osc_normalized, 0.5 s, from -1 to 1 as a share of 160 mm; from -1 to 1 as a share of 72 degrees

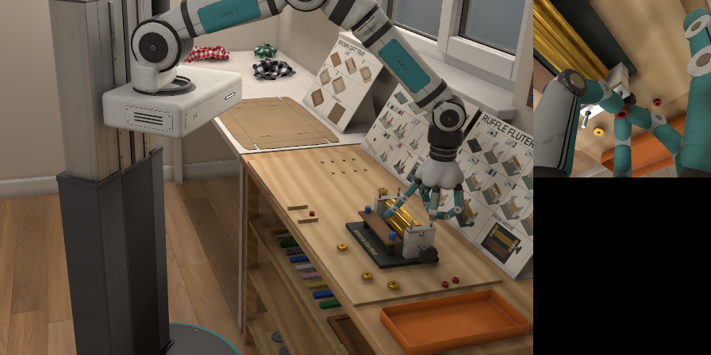R 694 128 122, 0 0 -100, 62 -78 0, 8, tips 0 -11 131, 89 -29 145, 7 10 131, -7 11 131, -99 -32 140. Base. Camera 838 -1254 792, -35 85 -40, 92 39 3

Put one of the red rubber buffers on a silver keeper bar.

[-0.018, -0.004, 0.000, 0.000, 0.000, 0.000, 1.00, 0.000, 0.000, 0.000, 0.000, 0.000, 0.000, 0.000, 0.000, 0.000, 0.000, 0.000, 0.000, 0.000, 0.000, 0.000, 0.000, 0.000, 0.000]
